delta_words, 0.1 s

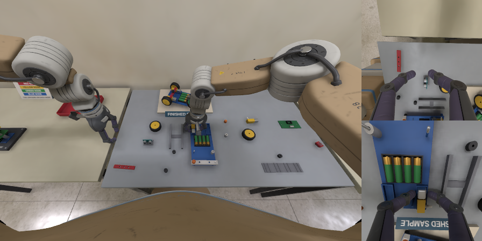R 65 531 317, 0 100 7, -100 0 0, 25, tips 0 -21 146, 0 20 146. L -268 439 244, 0 100 1, -7 -1 100, 26, tips 0 22 146, 0 -21 147. Base. Head 0 54. Camera 1374, 0 81 58, 100 0 0

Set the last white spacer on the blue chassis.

R right 3 up 15 close 1t500501500i500500500 L right 0 close 1t500500501i500500500 E501500
